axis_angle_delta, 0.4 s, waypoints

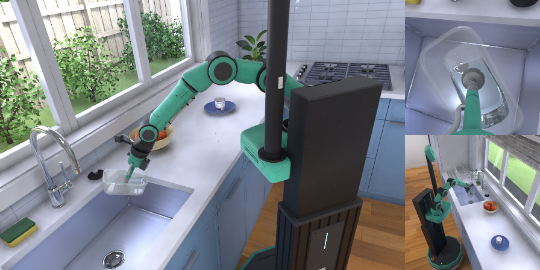R 187 659 965, 10 51 -85, 87 -46 -17, 0. Camera -718 571 1632, 85 -23 -48, -31 -95 -9

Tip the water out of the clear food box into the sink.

position: 0.0 0.1 0.2; rotation: 0.99 -0.16 0.00 2.4
